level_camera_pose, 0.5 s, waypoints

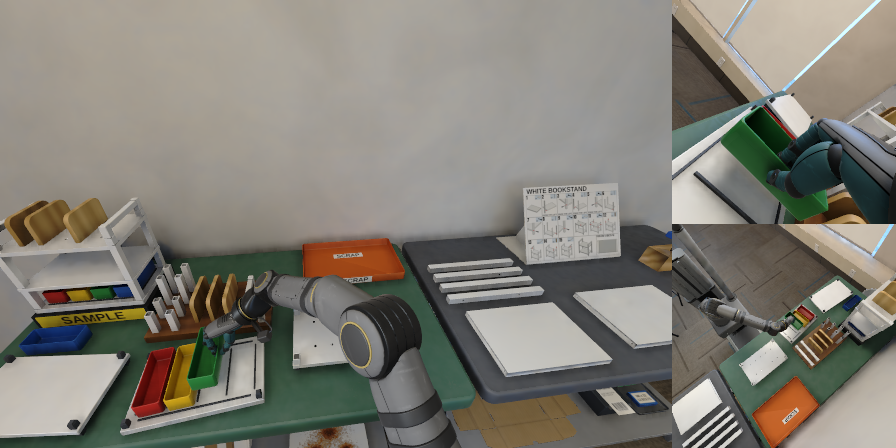R -278 595 402, -21 98 -6, -95 -22 -20, 0, tips 13 32 104, 17 42 105, 3 43 105. Base. Camera 1440, 0 52 86, 100 0 0
R430649350479598494405478480000t500500500i500500500m500500500 B500500500

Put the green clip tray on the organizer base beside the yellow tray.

R431658351480598496404479483000t502511496i500493497m500497498
